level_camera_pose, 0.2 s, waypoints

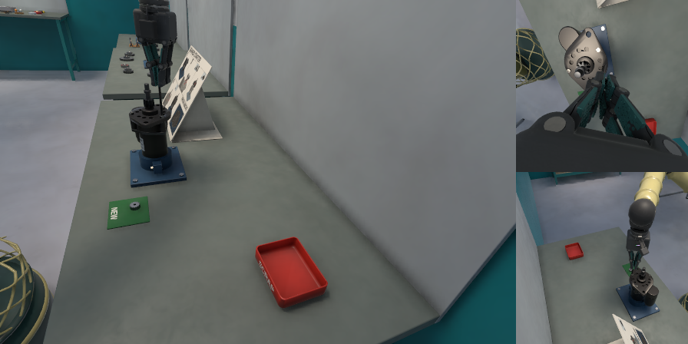R -232 189 709, -1 100 -1, 99 1 -14, 4. Base. Camera 464, 5 53 84, 100 -9 0
R442547427499600499599501486004 B500500500

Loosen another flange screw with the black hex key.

R442548427499600499599501486000
